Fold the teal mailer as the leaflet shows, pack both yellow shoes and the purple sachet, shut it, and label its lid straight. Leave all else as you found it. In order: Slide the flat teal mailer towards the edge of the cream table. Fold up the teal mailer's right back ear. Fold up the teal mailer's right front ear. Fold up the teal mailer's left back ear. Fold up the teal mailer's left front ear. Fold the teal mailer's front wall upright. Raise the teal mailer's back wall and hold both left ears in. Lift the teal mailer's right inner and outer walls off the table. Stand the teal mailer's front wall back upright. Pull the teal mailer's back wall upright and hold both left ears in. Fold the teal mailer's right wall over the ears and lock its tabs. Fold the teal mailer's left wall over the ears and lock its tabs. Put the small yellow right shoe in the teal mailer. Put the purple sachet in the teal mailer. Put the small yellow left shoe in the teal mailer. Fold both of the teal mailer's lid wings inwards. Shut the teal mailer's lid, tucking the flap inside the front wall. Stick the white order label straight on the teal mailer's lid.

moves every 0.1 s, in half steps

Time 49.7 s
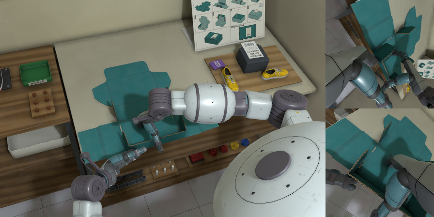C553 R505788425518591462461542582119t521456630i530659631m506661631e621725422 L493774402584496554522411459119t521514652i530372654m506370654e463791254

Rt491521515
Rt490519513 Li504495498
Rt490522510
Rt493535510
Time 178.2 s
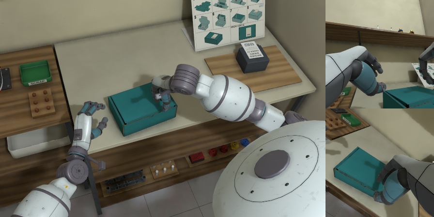C553 R514760452503600493455508589033t521531653i530584655m506584654e631743412 L457757432541544580531576443030t522467654i530417655m505417655e402739269

R502500510t500501500i500499500m500499500 L497498503498510505500
R502498510498500501500t500503500i500498500 L497498503499510507500e506510498
R503500507t500507499i500496500m500497500 L496500501499508507500
R502498510t500501500i500501500m499500500 L507498512499508507500e528548500
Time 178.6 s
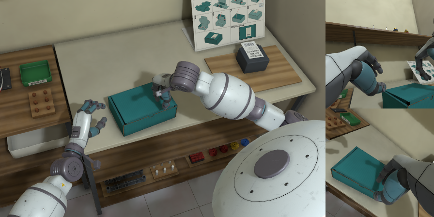C553 R515760454504600492455509589028t522534653i530581654m506583654e631742412 L457757432544547577523577440030t522467654i530417655m505417655e403741269

R502496510499500498500t500499500 L513492521499508507500e571610500
R502500510m500501500 L502500506498508505500e610648489
R506496521497500499500 L480502493497516514500
R511490539495500498500 L477494496498534527500
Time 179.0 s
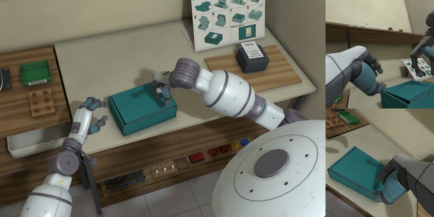C553 R515759456505599491455510589029t521534653i530583654m506583654e630741413 L458757434546550573515577437030t522467654i530417655m505417655e421765268

R513486555494500496500 L482486509495546536500
R513490559494500496500 L486488519494550539500
R513492559495500498500 L487488520492550540500
R515490559495500498500 L490488519490550540500
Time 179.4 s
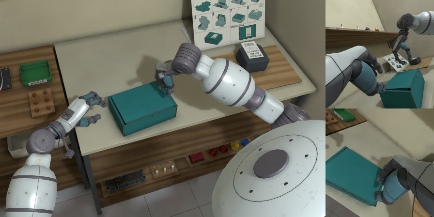C553 R519757469507599486455516588030t521533653i530583654m506583654e628737416 L454755435552568552469572438030t522467654i530417655m505417655e418762284

R517484558495500498500 L490484517491550542500
R516486556494500496500e489470515 L490486517491550542500
R511490543495500498500 L490490513491540532500
R504496522 L494494507493520516500
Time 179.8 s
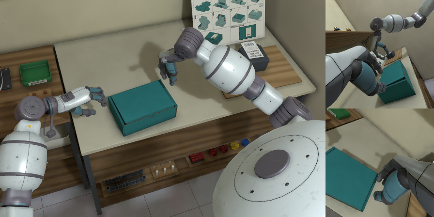C553 R522754479510598482456521587030t521533653i530583654m506583654e626731419 L452753438546582533434557451030t521467654i530417655m505417655e413749304

hold
L499496498
hold
hold
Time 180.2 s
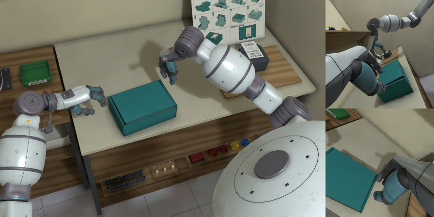C553 R522753480509598481456521587030t521533653i530583654m506583654e625731419 L451753437545585529429553453030t521467654i530417655m505417655e412747306

hold
L501504504
hold
hold
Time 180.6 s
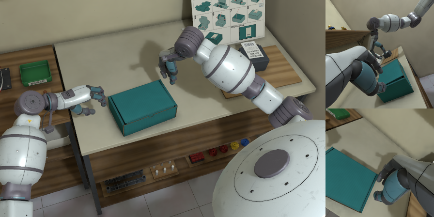C553 R522754481509598481456521587030t521533653i530583654m506583654e626731419 L452754438545585529429553453030t521467654i530417655m505417655e412747306

hold
B502499500
L500500500 B506495500
B512489500
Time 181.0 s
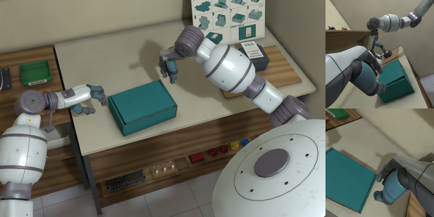C553 R522753482509598482456521587030t521533653i530583654m506583654e626731420 L452753439545585529429553453030t521467654i530417655m505417655e413747307

B519483500
B526477500
B531473500
B535469500
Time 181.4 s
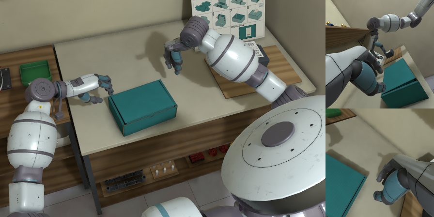C553 R528754497509598482456521587030t521533653i530583654m506583654e631731433 L458753454544585529429553453030t521467654i530417655m505417655e418747320

B538467501
B539465501
B540464500
B540465500
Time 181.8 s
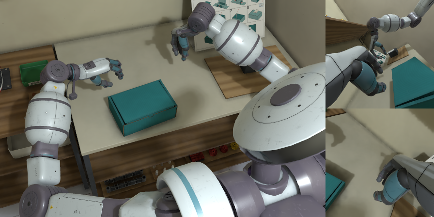C553 R536754518509598481455521587030t521533653i530583654m506583654e639731454 L466753476544585529429553453030t521467654i530417655m505417655e426747341

B539466500
B536469500
B532472500
B527476501
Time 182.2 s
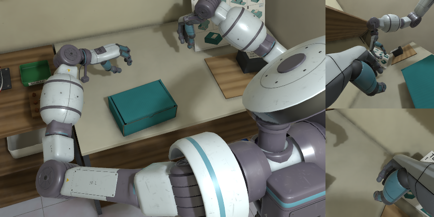C553 R544754538509598481455521587030t521533653i530583654m506583654e646731474 L473754495544585529429553453030t521467654i530417655m505417655e433747361

B522480501
B516486500
B510492500
hold
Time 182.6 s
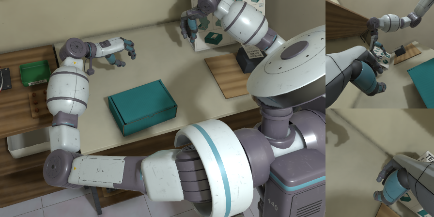C553 R546754545509598481455521587030t521533653i530583654m506583654e650731483 L476754503544585529429553453030t521467654i530417655m505417655e437747370

hold
R499496496
hold
hold
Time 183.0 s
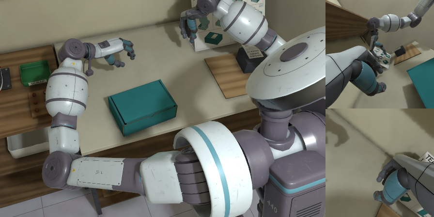C553 R546753544509598482455521587030t521533653i530583654m506583654e649731483 L475753501544585529429553453030t521467654i530417655m505417655e437747369

hold
hold
hold
R547500516490506496500
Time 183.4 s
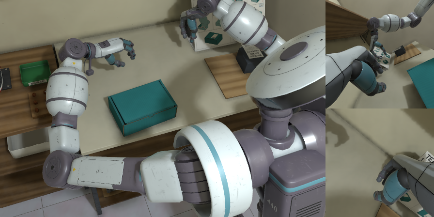C553 R546754545509598481455521587030t521533653i530583654m506583654e650731483 L476753502544585529429553453030t521467654i530417655m505417655e437747370

R594500536479510491500
R617502546474514489500
R616506542474514489500
R611510542470512488500
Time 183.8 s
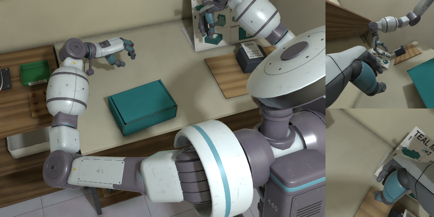C553 R572754553514591461467541585030t521533653i530583654m506583654e657727483 L476753502544585529429553453030t521467654i530417655m505417655e437747370

R610512542466512485500e509466512
R608518543462512485500e495462515
R607526541460512486500e481464518
R598534536462510485500e468468517
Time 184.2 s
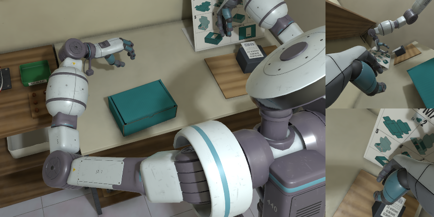C553 R595758561517574435479567571030t521533653i530583654m506583654e656720486 L476753502544585529429553453030t521467654i530417655m505417655e437747370

R584540531467508487500e461472516
R558546522477506492500
R537554511487504494500
R517558506496500495500
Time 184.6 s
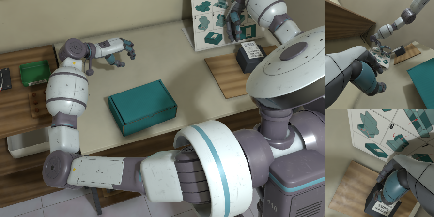C553 R606768564517561423485579559030t521533653i530583654m506583654e649717489 L476753502544585529429553453030t521467654i530417655m505417655e437747370

R508558503
R500538500
hold
hold
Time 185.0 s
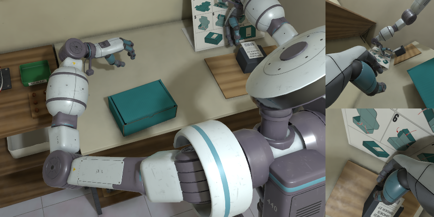C553 R607774564518562423486579560030t521533653i530583654m506583654e647719488 L476753502544585529429553453030t521467654i530417655m505417655e437747370

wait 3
R500500500
hold
hold
R525500503t500503500i500497500m500497500
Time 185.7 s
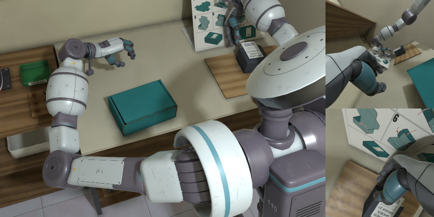C553 R607774564518562424486579560030t521533653i530583654m506583654e647719488 L476753502544585529429553453030t521467654i530417655m505417655e437747370

R550504506500498500500t500505500i500496500m500495500
R563506507i500496500
R561506508t500504500i500496500m500495500
R551502508500498500500t500503500i500496500m500495500
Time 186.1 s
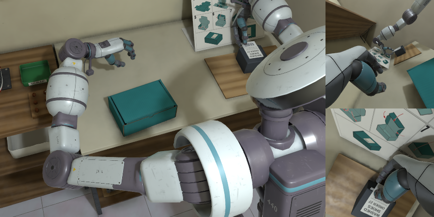C553 R619775566519562424485579560020t522538653i530579654m506578654e653719487 L476753502544585529429553453030t521467654i530417655m505417655e437747370

R538502504t500503500i500496500m500495500
R520502503t500503500i500496500m500495500
R507502501t500503500i500496500m500495500
Rt500503500i500495500m500495500
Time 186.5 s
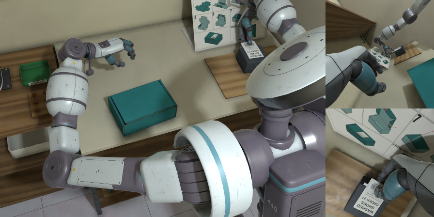C553 R624776566520562424485579560011t522542653i530574655m506571654e655719487 L476753502544585529429553453030t521467654i530417655m505417655e437747370

Rt499504500i500495500m500495500
Ri500495500m500495500
Rt500504500i500495500m500496500
Rt500499500m500499500
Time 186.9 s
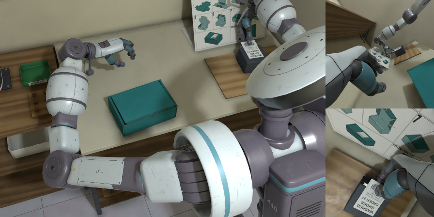C553 R624776567520562424485579560003t521545653i530568655m506567655e655718487 L476753502544585529429553453030t521467654i530417655m505417655e437747370

Rt500504499i500498499m500499499
Rt501509497i500497498m500498498
R500496500t501512496i500495497m500497498
R500478500
